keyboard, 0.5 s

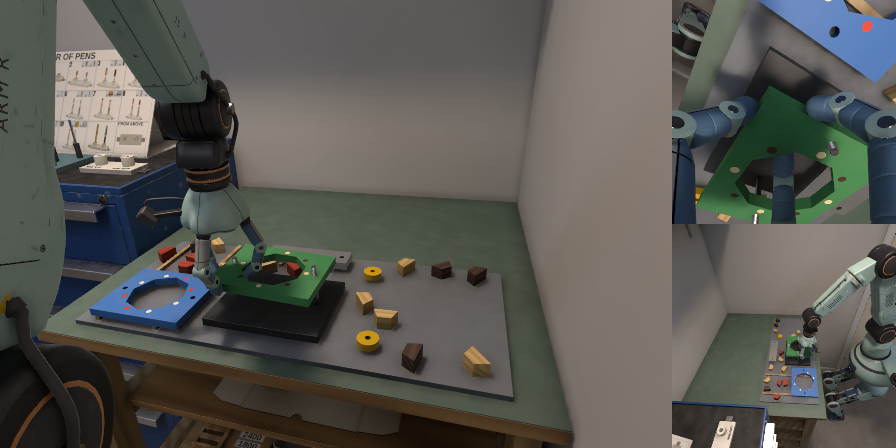R -183 331 568, 0 100 3, 26 -3 97, 44, tips 0 -30 146, 26 13 145, -27 15 146. Base. Camera 417, -2 41 91, 100 4 0

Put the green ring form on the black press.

> d1 f37 w1 k1 l2 x15 index -1 1 -1
